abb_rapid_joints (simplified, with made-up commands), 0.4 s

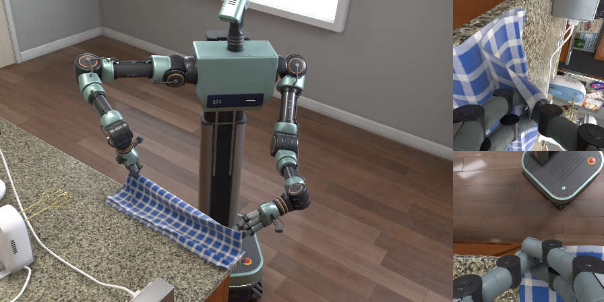R joints -17 97 116 104 -87 -24, 310 -418 998, -35 12 -93, 64 75 -14, 0, tips 0 -4 145, 12 3 147, -12 8 147. L joints 37 -12 59 58 -73 111, 656 -78 984, 24 -91 -34, 21 -30 93, 0, tips 0 6 146, 12 -5 149, -12 2 146. Torso joints 739. Camera 1742 -362 2061, -81 17 -56, 17 98 6
T_ROB_R: MoveAbsJ [-16.7,96.7,116.0,104.1,-87.5,-23.6], v10, fine, tool0;
T_ROB_R: g_MoveTo 0.0;
T_ROB_R: Set_thumb [0.0,-3.9,145.3];
T_ROB_R: Set_index [11.5,2.5,146.6];
T_ROB_R: Set_middle [-11.5,7.6,147.5];
T_ROB_L: MoveAbsJ [37.2,-11.5,59.4,57.7,-73.5,111.2], v10, fine, tool0;
T_ROB_L: g_MoveTo 0.0;
T_ROB_L: Set_thumb [0.0,6.3,145.9];
T_ROB_L: Set_index [11.5,-5.2,148.5];
T_ROB_L: Set_middle [-11.5,1.8,145.9];
Set_torso [738.7];

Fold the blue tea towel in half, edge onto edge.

T_ROB_R: MoveAbsJ [-7.8,96.3,112.4,103.1,-93.6,-26.2], v200, fine, tool0;
T_ROB_R: g_MoveTo 0.1;
T_ROB_R: Set_thumb [0.0,1.8,143.2];
T_ROB_R: Set_index [11.5,-2.3,144.3];
T_ROB_R: Set_middle [-11.5,0.5,144.4];
T_ROB_L: MoveAbsJ [43.2,-13.1,54.6,60.0,-71.3,116.1], v150, fine, tool0;
T_ROB_L: g_MoveTo 0.3;
T_ROB_L: Set_thumb [0.0,-6.8,139.5];
T_ROB_L: Set_index [11.5,9.9,142.4];
T_ROB_L: Set_middle [-11.5,8.9,142.3];
